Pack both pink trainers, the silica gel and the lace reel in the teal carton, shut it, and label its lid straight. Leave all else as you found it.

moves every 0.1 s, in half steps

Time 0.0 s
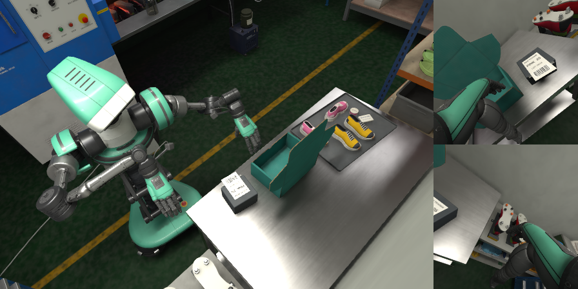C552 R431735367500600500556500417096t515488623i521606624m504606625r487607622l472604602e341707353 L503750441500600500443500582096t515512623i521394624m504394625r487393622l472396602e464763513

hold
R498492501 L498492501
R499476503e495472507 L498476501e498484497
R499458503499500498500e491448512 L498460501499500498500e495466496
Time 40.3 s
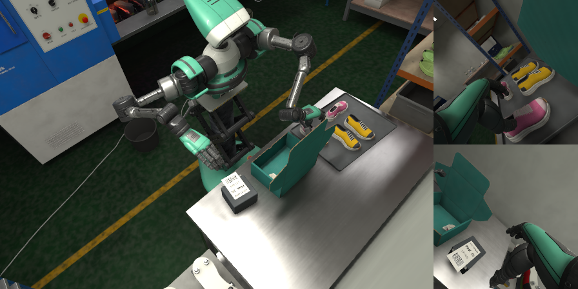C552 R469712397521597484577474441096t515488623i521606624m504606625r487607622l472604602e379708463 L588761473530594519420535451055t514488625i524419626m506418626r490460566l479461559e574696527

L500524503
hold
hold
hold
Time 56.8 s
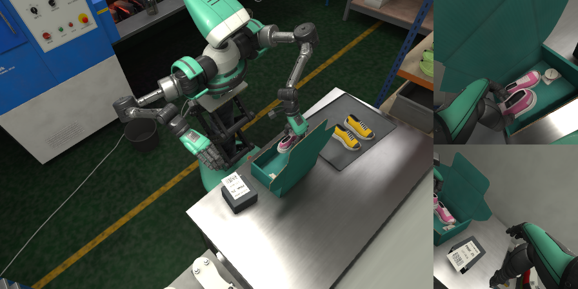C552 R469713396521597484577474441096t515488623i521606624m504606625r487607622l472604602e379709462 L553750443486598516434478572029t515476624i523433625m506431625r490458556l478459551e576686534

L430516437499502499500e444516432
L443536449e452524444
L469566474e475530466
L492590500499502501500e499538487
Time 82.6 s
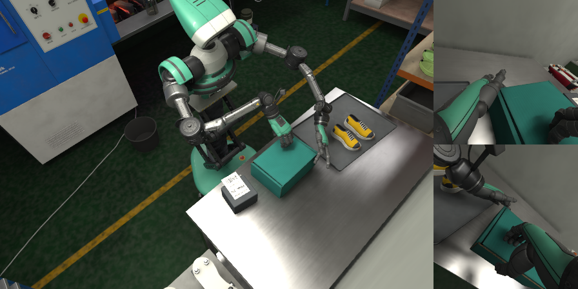C552 R546758450493600507571510430051t515514625i521580625m504580625r488581622l472582609e451720437 L574767436429556458444491583010t555396574i521396625m504347602r482355598l460377585e574731559

R501520499512500513500 Li499497499
R499518501i501500500m500501500 Li499497499
Rm500502500 Li499497499
hold
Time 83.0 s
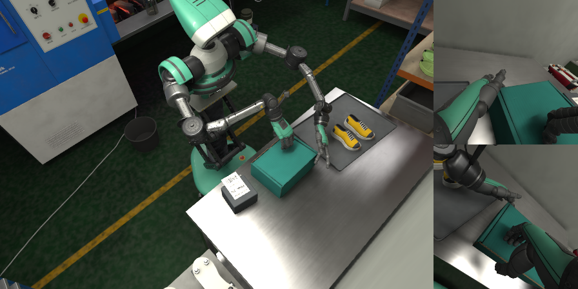C552 R546760450488599512570517431052t515514625i521581625m504579625r488581622l472582609e452721437 L573767436429556458444491583012t555396574i520392623m504347602r482355598l460377585e574731558

Li500501500
R499506501t500503500i500497501m500497500r500497500l500497500 L503498500i501504501
R494488500499500499500t500508500i500492501m500491500r500492500l500491500 L517486504500504494500i502506502
R487466495493502495500t500501499i500498500m500499500r500494500l500495500e486480491 L531474510499510490500
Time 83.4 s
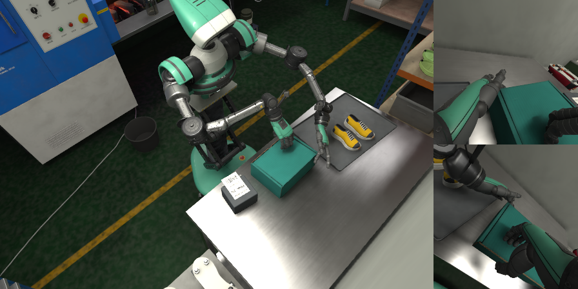C552 R545759450489599512570516431046t515516625i521578626m504577625r488578622l472579609e452721437 L575767437429558459445491583008t555396574i521399626m504347602r482355598l460377585e574731558

R470444484485504489500t501510498i500495499m500498499r500494500l500495500 L533464519495514483500i501498499
R447438472480504483500t502522495i500489498m500495499r500495500l500496500 L529460525495518477500i500494498
R428458460477506481500t500500501i500498500m500497500r500498500l500497500 L517462528494520473500i499493498
R416486449474506480500t499498501i500497500m500496500r500497500l501498500 L506470527494522473500
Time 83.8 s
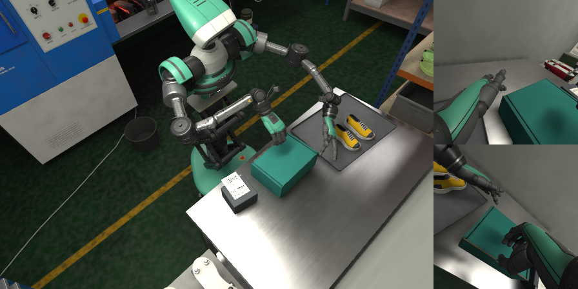C552 R536748444500600498568498427024t516531622i521569625m504572625r488571622l472573609e440717433 L581759442434567466456502590009t555396574i522398626m504347602r482355598l460377585e576728560

R412502445474506480500t500499501i500499500m500499500 L500476527494522473500e509480519
R412504445474506480500t501515496i500491498m500497499 L500476527496522474500e508480517
R412504445474506480500t500501500i500501500m500501500 L497480524496522474500
R413504444474506480500t499494501i500502501m500499501 L496484517494522473500
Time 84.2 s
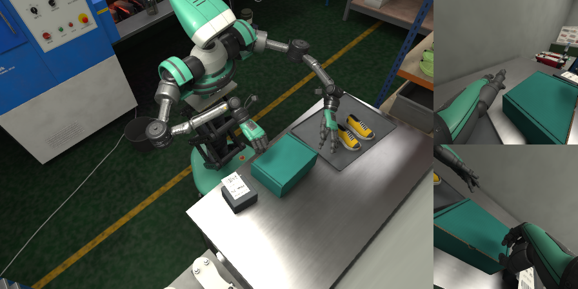C552 R519748433513597480564477427020t516533622i521566624m504570624r488570622l473572609e413718432 L582755447443577472470512595010t555396574i521394624m504347602r482355598l460377585e577725564

R415504442475508479500 L494488511494520473500
R418504440475508479500t500495501 L494490505494520473500
R422506438474506480500 L493492501496522474500
R425508441474506480500 L493494501496522474500
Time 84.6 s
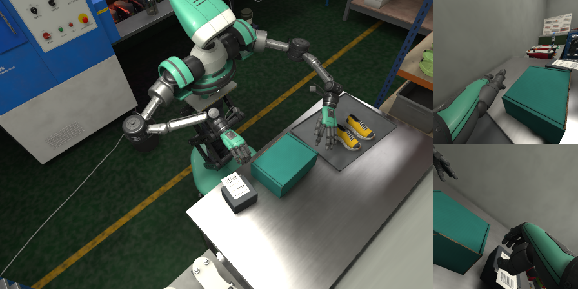C552 R500749418527587459553451431031t515524624i521570625m504570626r488570622l473572609e388716441 L581753450457588478491521597011t555396574i521394624m504347602r482355598l460377585e578723564

R434518452473508479500 L493496498496520474500
R443528468473508479500 L493496498495518477500
R452540492473506479500 L496498498498512486500
R457546512473506479500 L500500500
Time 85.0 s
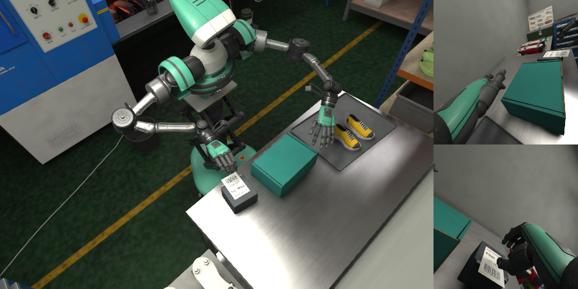C552 R487755410537572441541431441031t515524624i521570625m504570626r488570622l473572609e376714449 L580753449469593480507524597011t555396574i521394624m504347602r482355598l460377585e577722562

R465546524474506480500
R473542527478506482500
R486524518488502490500
R497508506
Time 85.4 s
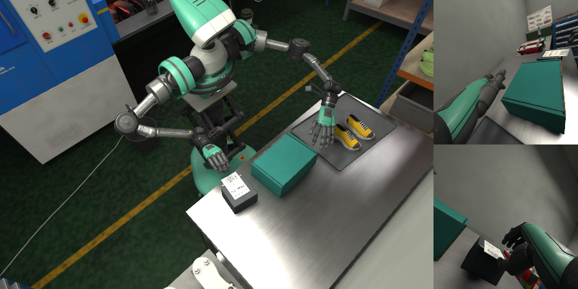C552 R481763414543558430530418451031t515524624i521570625m504570626r488570622l473572609e377718449 L580753449469593480508523597011t555396574i521394624m504347602r482355598l460377585e577722562

hold
hold
R509510489500502500500
R515522478
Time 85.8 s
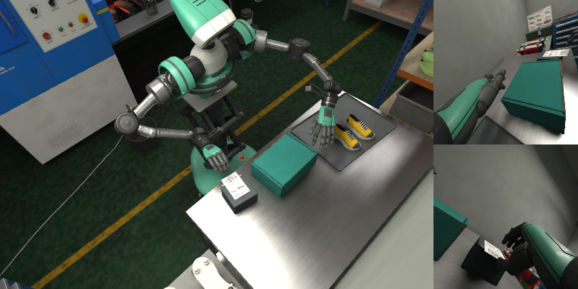C552 R482764414543557430530418451031t515524624i521570625m504570626r488570622l473572609e378719449 L580753449469593480508523597011t555396574i521394624m504347602r482355598l460377585e577722562

R517526471
R514522474
R509512486
hold
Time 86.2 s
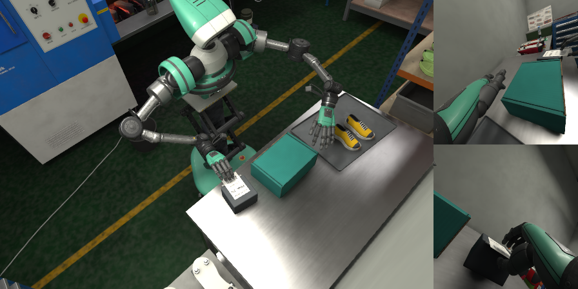C552 R485768409542558430530418451031t515524624i521570625m504570626r488570622l473572609e381722447 L580753449469593480508523597011t555396574i521394624m504347602r482355598l460377585e577722562

hold
hold
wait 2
Rt500505500i500495500m500494500r500495500l500495500
R500500500
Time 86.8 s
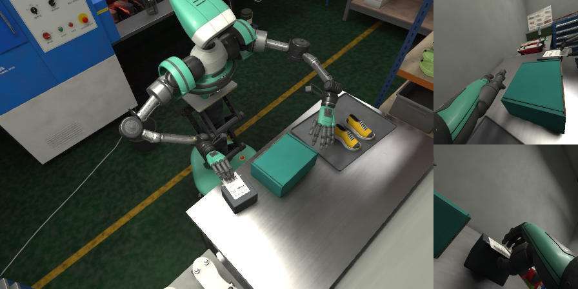C552 R485768409542558430530418451029t515525624i521569625m504569626r488569622l473571609e381722447 L580753449469593480508523597011t555396574i521394624m504347602r482355598l460377585e577722562

Rt500505500i500495500m500494500r500495500l500495500
Rt500505500i500495500m500494500r500495500l500495500
Rt500504500i500495500m500494500r500495500l500495500
Rt500504500i500495500m500494500r500495500l500495500
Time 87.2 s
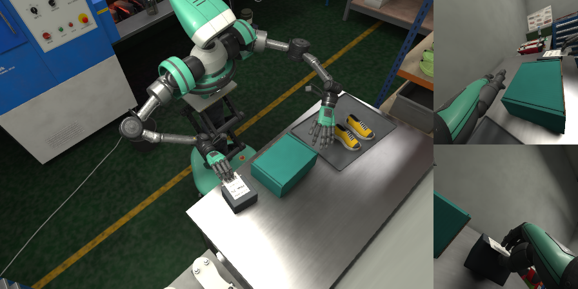C552 R485768409542558430530418451015t515531624i521562626m504560626r488562622l473564609e381722447 L580753449469593480508523597011t555396574i521394624m504347602r482355598l460377585e577722562

Rt500504500i500495500m500494500r500495500l500495500
Rt500505500i500495500m500494500r500495500l500495500
Rt500505500i500494500m500494500r500495500l500495500
Rt500505500i500494500r500495500l500495500
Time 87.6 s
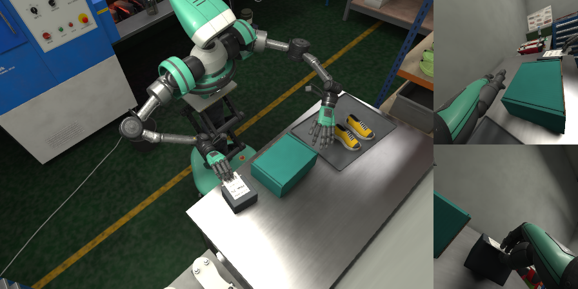C552 R485768409542558430530418451005t515536625i521557626m504554626r488556622l472559609e381722447 L580753449469593480508523597011t555396574i521394624m504347602r482355598l460377585e577722562

Rt500501500i500497500m500498499r500494500l500494500
Rt501509497i500497498m500496497r500494500l500494500
Rt502516493i499493496m500494496
Rt502521491i499491495m500493496r500497498
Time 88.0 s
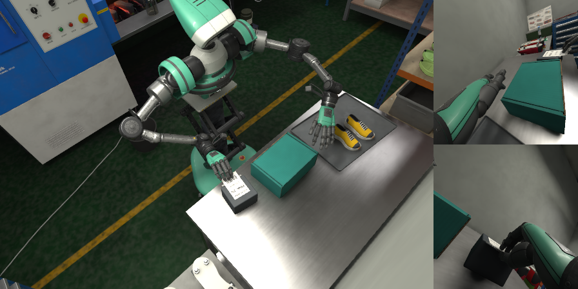C552 R485768409542557430530418451000t515539624i521553625m504553626r487551623l472551609e381722447 L580753449469593480508523597011t555396574i521394624m504347602r482355598l460377585e577722562

R500494497t502518492i499491496m501492496r501495498
R502482493r501495497l500499500
R506470489t502517493r501495498
R508462488
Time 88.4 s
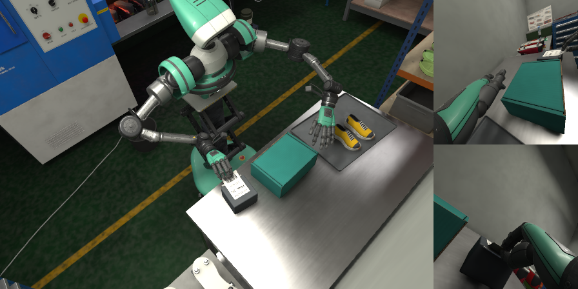C552 R486765407542558430530418451000t515542623i521552624m505552625r487549621l472550609e381721447 L580753449469593480508523597011t555396574i521394624m504347602r482355598l460377585e577722562

R509454483i499491496
R512448481t501514494r500499500
R512442481
R512438481
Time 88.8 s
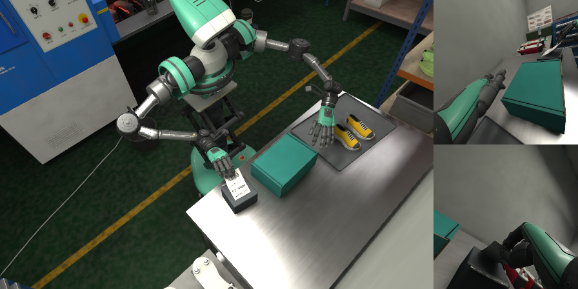C552 R488754404542558430530418451000t515542622i520553625m505552625r488546620l472550609e379718447 L580753449469593480508523597011t555396574i521394624m504347602r482355598l460377585e577722562

R511428482
R509416489
R521416502500498500500
R546428521499494501500e525498480
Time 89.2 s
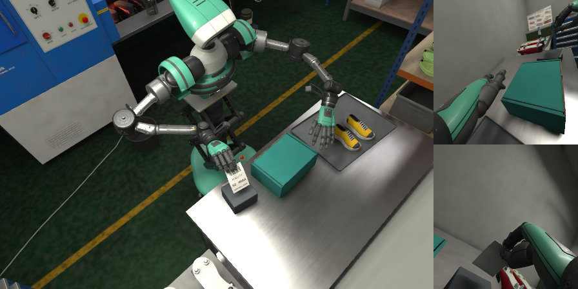C552 R490739401542558430530418451000t515542622i520553625m505552625r488546621l472550609e379714448 L580753449469593480508523597011t555396574i521394624m504347602r482355598l460377585e577722562

R569454534497492500500e553508463
R584482542497490500500e571522457
R590502545500490500500
R591510547501490501500
